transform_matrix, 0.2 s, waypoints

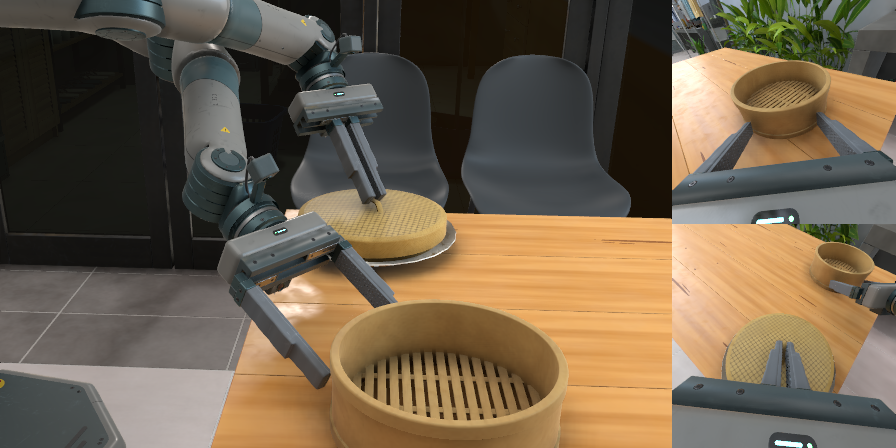R 760 44 829, 50 -50 -70, -71 -71 0, 8. L 821 -303 788, 76 -46 -46, -51 -86 0, 119. Camera 951 -958 1194, -22 90 -38, 97 24 0
right matrix: 0.498 -0.705 0.504 0.760 -0.494 -0.709 -0.503 0.044 0.713 0.001 -0.702 0.829; gripper: 0.008
left matrix: 0.392 -0.512 0.764 0.821 -0.233 -0.859 -0.456 -0.303 0.890 0.001 -0.456 0.788; gripper: 0.119

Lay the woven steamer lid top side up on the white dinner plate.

right matrix: 0.501 -0.705 0.502 0.760 -0.500 -0.709 -0.497 0.045 0.707 -0.002 -0.708 0.826; gripper: 0.005
left matrix: 0.393 -0.512 0.764 0.821 -0.233 -0.859 -0.456 -0.303 0.890 0.001 -0.457 0.787
